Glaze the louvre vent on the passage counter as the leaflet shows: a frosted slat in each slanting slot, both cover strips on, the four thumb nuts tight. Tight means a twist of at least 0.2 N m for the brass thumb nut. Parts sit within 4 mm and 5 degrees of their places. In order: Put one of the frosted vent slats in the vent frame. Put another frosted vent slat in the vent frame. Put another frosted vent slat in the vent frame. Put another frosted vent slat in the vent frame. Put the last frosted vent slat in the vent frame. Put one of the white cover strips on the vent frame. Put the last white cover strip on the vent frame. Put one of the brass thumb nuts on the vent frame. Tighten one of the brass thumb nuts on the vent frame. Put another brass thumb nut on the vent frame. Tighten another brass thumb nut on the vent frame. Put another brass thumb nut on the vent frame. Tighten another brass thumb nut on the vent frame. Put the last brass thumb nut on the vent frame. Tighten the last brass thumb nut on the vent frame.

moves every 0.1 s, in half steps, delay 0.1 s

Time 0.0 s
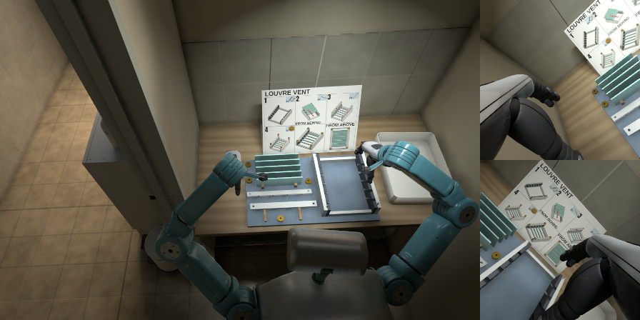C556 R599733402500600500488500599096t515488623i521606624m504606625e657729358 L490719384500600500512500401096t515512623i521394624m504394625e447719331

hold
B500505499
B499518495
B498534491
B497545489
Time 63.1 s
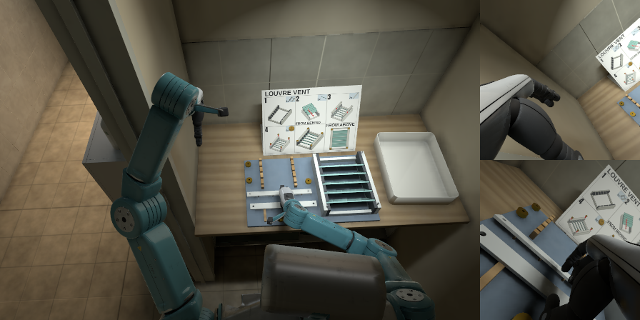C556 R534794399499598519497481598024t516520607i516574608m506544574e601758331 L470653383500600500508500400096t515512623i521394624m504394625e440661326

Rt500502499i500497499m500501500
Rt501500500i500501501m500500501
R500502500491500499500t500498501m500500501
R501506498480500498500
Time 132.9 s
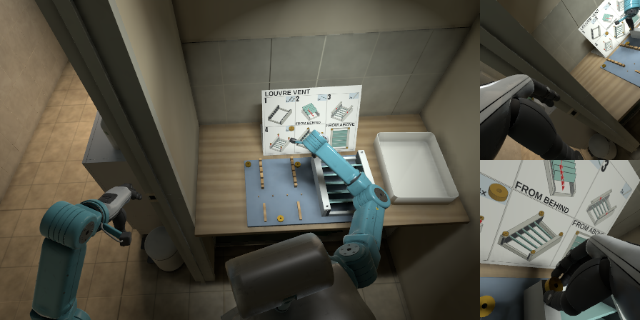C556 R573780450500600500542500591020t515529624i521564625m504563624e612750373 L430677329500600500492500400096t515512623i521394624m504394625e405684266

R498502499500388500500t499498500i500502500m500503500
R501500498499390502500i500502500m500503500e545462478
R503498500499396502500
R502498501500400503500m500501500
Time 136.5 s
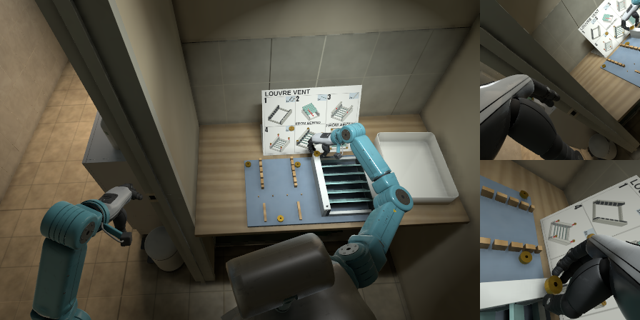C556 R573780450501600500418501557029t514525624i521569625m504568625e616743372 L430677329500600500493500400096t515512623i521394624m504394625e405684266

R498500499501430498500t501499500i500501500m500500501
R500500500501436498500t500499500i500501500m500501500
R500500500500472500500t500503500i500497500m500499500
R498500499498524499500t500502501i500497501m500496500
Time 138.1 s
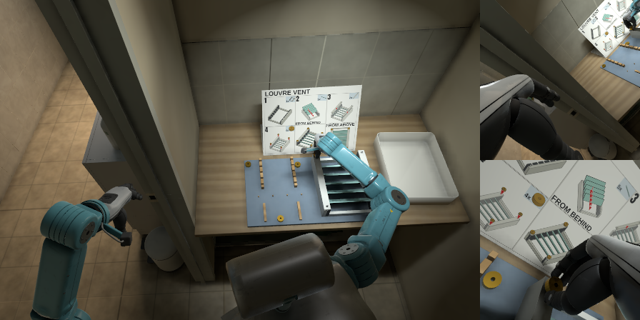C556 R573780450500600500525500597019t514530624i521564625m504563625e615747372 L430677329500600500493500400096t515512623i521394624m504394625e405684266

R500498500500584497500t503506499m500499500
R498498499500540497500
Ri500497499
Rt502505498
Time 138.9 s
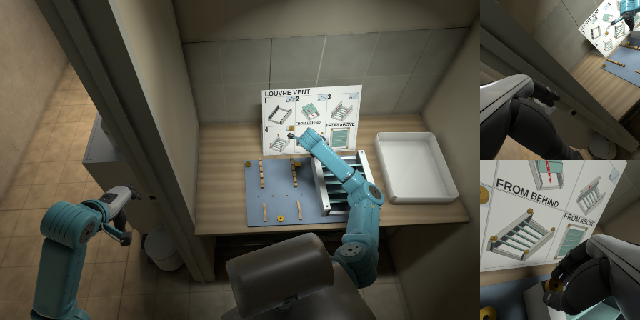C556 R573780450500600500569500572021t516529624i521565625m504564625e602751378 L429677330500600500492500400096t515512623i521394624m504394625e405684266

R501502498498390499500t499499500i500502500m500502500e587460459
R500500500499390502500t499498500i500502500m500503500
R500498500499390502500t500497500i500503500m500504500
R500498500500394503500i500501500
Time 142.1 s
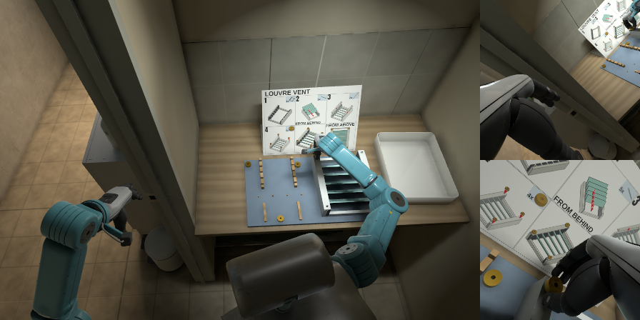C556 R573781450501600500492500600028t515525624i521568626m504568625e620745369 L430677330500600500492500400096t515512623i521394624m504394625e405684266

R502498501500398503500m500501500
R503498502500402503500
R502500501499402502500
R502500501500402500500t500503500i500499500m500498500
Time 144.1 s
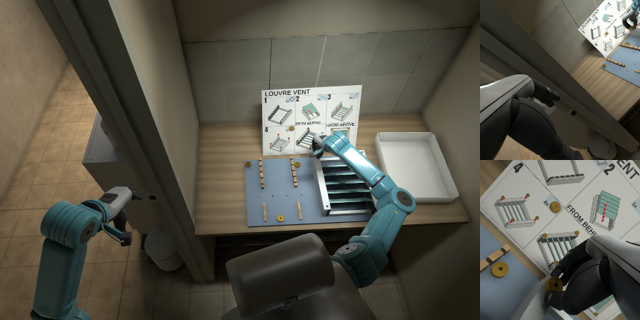C556 R573781450500600500509500600019t514530624i521564625m504563624e616747372 L430677329500600500493500400096t515512623i521394624m504394625e405684266

R500500503500614500500m500498500
R500498500498598499500
R498500499498554499500t503509498i500497499m500500501
R500500500498518499500t503507498i500498499
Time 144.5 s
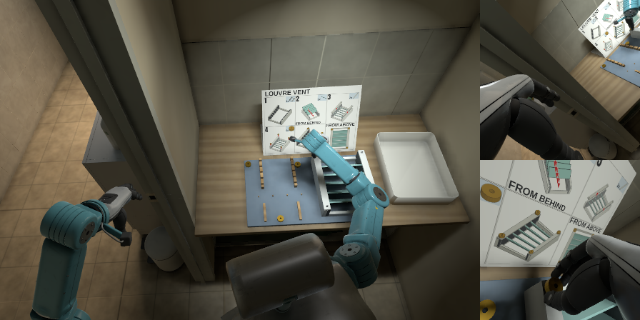C556 R573780450499600500573500569019t514530624i521564625m504563625e600752379 L429677330500600500493500400096t515512623i521394624m504394625e405684266

Rt503505499i500499499
Rt503504499m500500499
R500500500498484499500t502503500i500499500
R500500500498442499500t500501500m500500501
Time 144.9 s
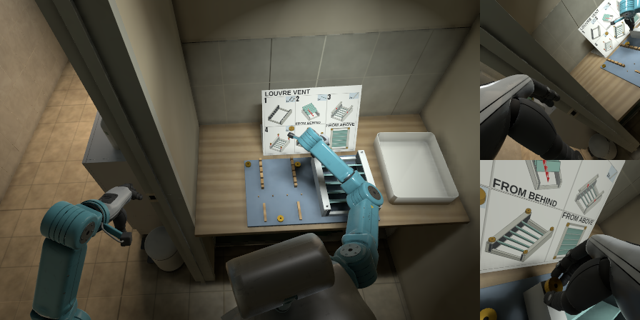C556 R573780450500600501575500567020t514529624i521565625m504563625e599752379 L430677329500600500492500400096t515512623i521394624m504394625e405684266

R501502498498404499500t499500500i500501500m500501501
R502502497497390500500t499499499i500502500m500502500e593464458
R501502498497388500500t499498499i500503500
R501500498499390502500t500497500i500503500m500503500
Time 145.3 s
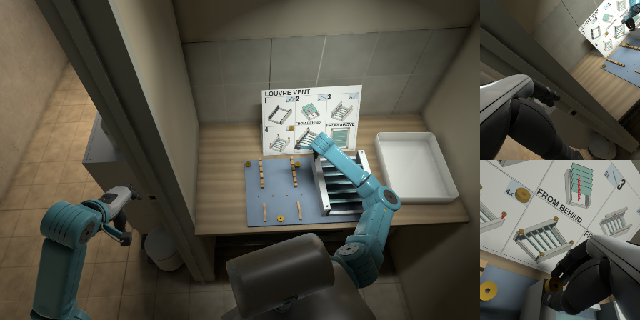C556 R573781450501600500516500599023t514527624i521566625m504565625e617746371 L430677330500600500492500400096t515512623i521394624m504394625e405684266

R501500498499392502500t500497500m500503500
R502498501499398502500m500503500e511480498
R502498501500400503500
R503498502499400502500t501500500
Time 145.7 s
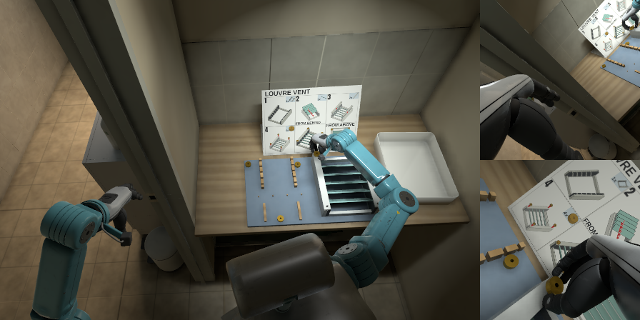C556 R573781450501600500443501582029t514524624i521568625m504568625e621742369 L430677329500600500493500400096t515512623i521394624m504394625e405684266

R502500501499400502500t501502500m500499500
R497500500499410502500m501500500
R497500500500424500500t501506499i500497500m500499500
R500500500501432498500t500503500m500497500
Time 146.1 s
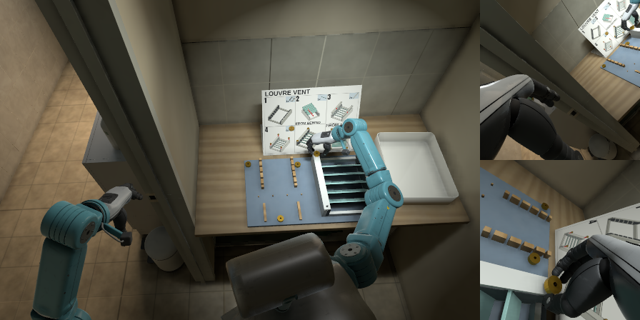C556 R573781450500600500406500535028t515525624i521568625m504568625e610744377 L430677330500600500492500400096t515512623i521394624m504394625e405684266

R498500499501450498500i500499500m500499500
R498500499500498500500t500505499i500498499m500498499
R500500500498542499500t501510497i500495498m500498499
R503500500500562497500t501511497
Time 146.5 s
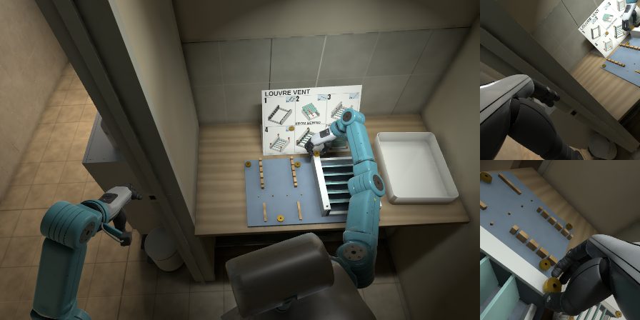C556 R573781450500600500401500510023t515528624i521566625m504566625e604742381 L429677330500600500492500400096t515512623i521394624m504394625e405684266

R500500500501576498500t501510498i499495499m500497500
R499500502502590501500t502508498i499494499m500498500
R497498500500598503500e569482453
R497500500500598503500t503510498i499493499m500498500e546482469
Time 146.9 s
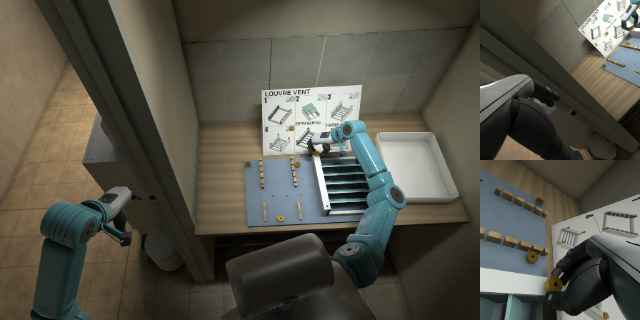C556 R573781450501600500418501557020t514530624i521565625m504564624e616744372 L430677329500600500492500400096t515512623i521394624m504394625e405684266

R496500499500598503500e517508483
R496500499499602502500
R497500500499606502500
R499500502500610500500t508508498i500495498
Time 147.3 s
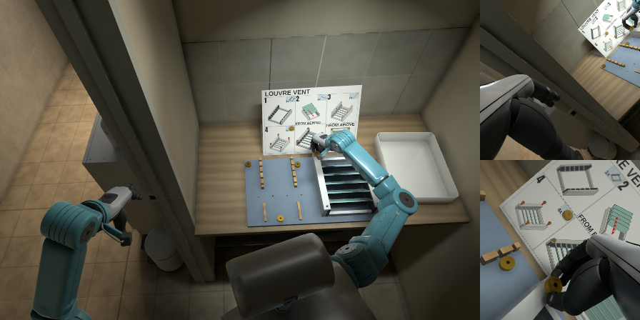C556 R573780450500600499485501599019t510530624i521564625m504563625e619746369 L430677329500600500492500400096t515512623i521394624m504394625e405684266

R500502503501614498500t505506499i500497499m500499499
R500500503500614500500t500502500i500499500m500499500
R499500502500592500500t498500499i500501500m500501500
R500500500500514497500t498499499i500502500m500502500
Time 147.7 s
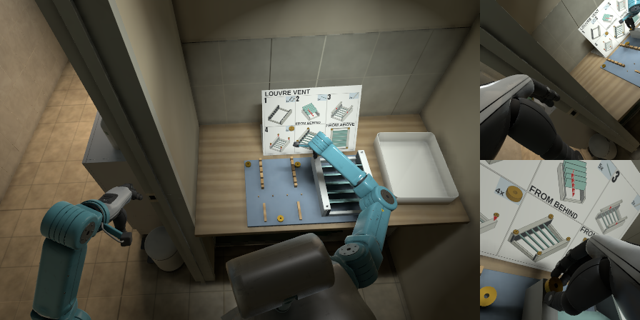C556 R573780450499600500560500580021t511528624i521564625m504564625e603752377 L430677329500600500493500400096t515512623i521394624m504394625e405684266

R500502500500434497500t500499500i500503500m500503500
R501502498498396499500t500498500i500504500m500503500
R501500498499388502500t500498500i500502500
R500498497499390502500
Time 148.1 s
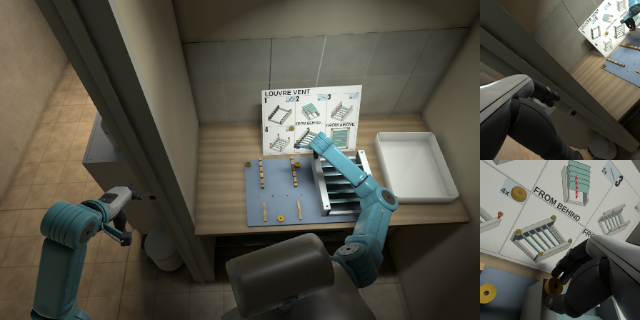C556 R573781450501600500530500595025t510527624i521567625m504566625e612750373 L430677329500600500492500400096t515512623i521394624m504394625e405684266

R500498497499392502500t502499500m500501500e541464480
R502498501499396502500t503499500i500501500m500501500
R503498502500400503500t504499500m500501500
R500500503500400503500
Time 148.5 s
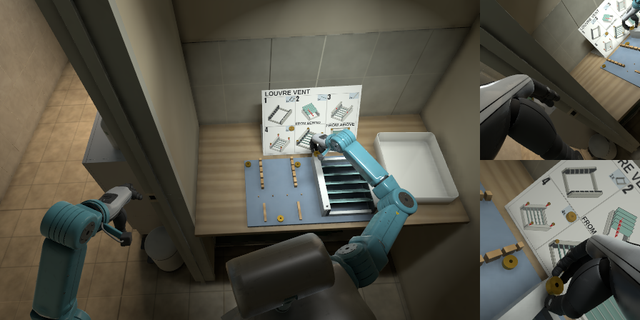C556 R573781450501600500446501584028t512525624i521568625m504568625e620744369 L430677329500600500492500400096t515512623i521394624m504394625e405684266

R500500503499400502500
R500500500500406500500t501504500i500496500m500497500
R498500499502420501500t501503500i500499500m500499500
R500500500500432500500t501501500m500499500
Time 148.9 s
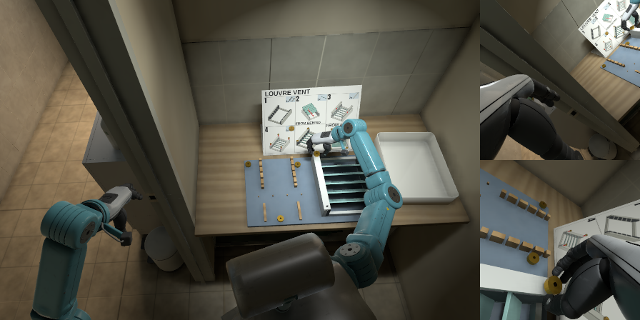C556 R573781450500600500405500530027t515526624i521567625m504567625e606744379 L430677330500600500493500400096t515512623i521394624m504394625e405684266

R500500500501444498500t500503500i500497500m500497500
R500500500501488498500t500501500i500498500m500499500
R500500500500536497500t500500501i500499500m500499500
R501500498500560497500
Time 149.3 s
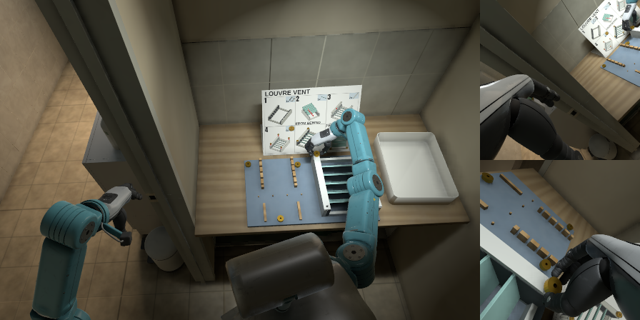C556 R573781450500600500400500508024t515527624i521565625m504565625e602742381 L429677330500600500493500400096t515512623i521394624m504394625e405684266

R500500500500574500500t501505499i499497499m500498499e582520450
R500500500500590500500t501510497i499493498m500496499
R500498500502600501500t501512497i499492498m500496499
R498498499500600503500t501510498
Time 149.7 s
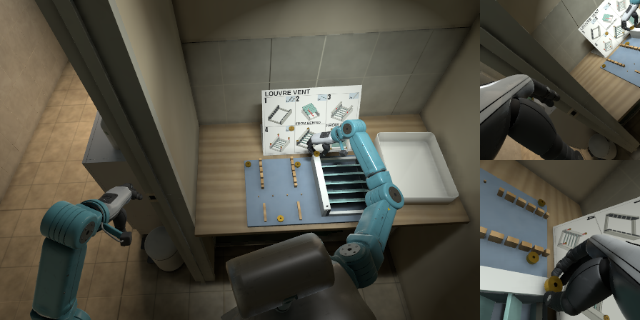C556 R573781450502600499416502554021t515529624i521565625m504564624e615744373 L430677330500600500492500400096t515512623i521394624m504394625e405684266

R497498500500598503500t503509498e525494481
R499500502502602501500t504509498m500497499
R500500503502606501500
R499500502502610501500t507509498
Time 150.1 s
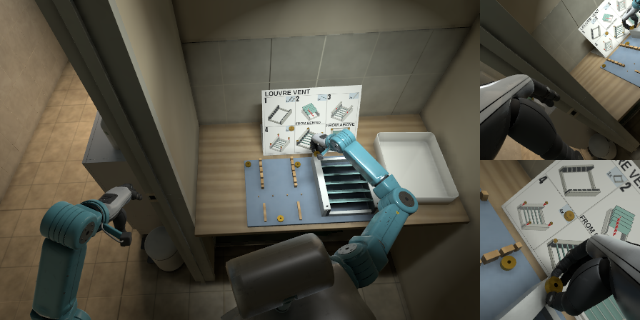C556 R573781450501600500474501597019t511530624i521564625m504563624e621743368 L430677330500600500493500400096t515512623i521394624m504394625e405684266

R500500503500612500500
R499500502500614500500
R497500500500606500500t507509498m501500500
R498500499498568499500i500495499
